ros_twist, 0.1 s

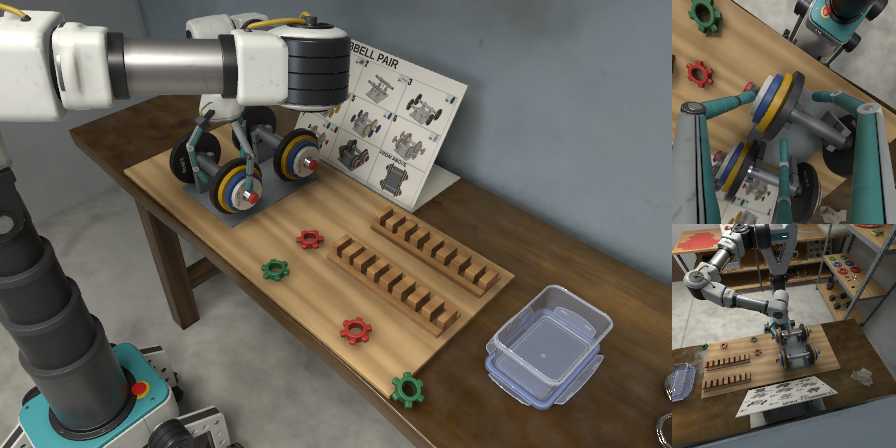R 427 -69 122, 0 0 -100, 0 100 0, 97, tips 0 -55 200, 47 27 200, -47 27 200. Base. Camera -70 -881 797, 53 53 -66, 71 -71 0

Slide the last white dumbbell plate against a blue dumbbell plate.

twist: {linear: {x: -0.001, y: -0.002, z: 0.132}, angular: {x: 0.00, y: 0.00, z: 0.00}}
gripper: {position: 0.096}
thumb: {thumb_x: 0.000, thumb_y: 0.000, thumb_z: 0.000}
index: {index_x: 0.000, index_y: 0.000, index_z: 0.000}
middle: {middle_x: 0.000, middle_y: 0.000, middle_z: 0.000}
cmd_vel: {linear: {x: 0.000, y: 0.000}, angular: {z: 0.00}}
